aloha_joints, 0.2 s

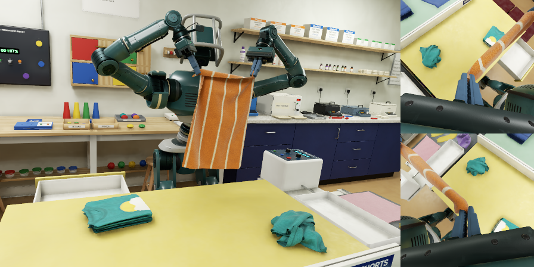R joints 121 51 -66 113 -59 93 -161, 347 -130 1339, 30 43 -85, 83 -56 0, 4. L joints 118 49 -62 112 -61 94 -158, 347 124 1345, 31 -44 -84, -82 -57 -1, 3. Torso joints 455. Base. Camera 1398 -563 1368, -89 39 -23, 39 92 8
[2.067, 0.858, -1.074, 1.963, -1.066, 1.648, -2.762, 0.03, 2.110, 0.892, -1.146, 1.971, -1.033, 1.622, -2.801, 0.04, 0.455, 0.000, 0.000, 0.000]

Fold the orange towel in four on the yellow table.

[2.069, 0.857, -1.077, 1.958, -1.067, 1.662, -2.767, 0.00, 2.111, 0.894, -1.149, 1.967, -1.038, 1.630, -2.797, 0.01, 0.455, 0.000, 0.000, 0.000]
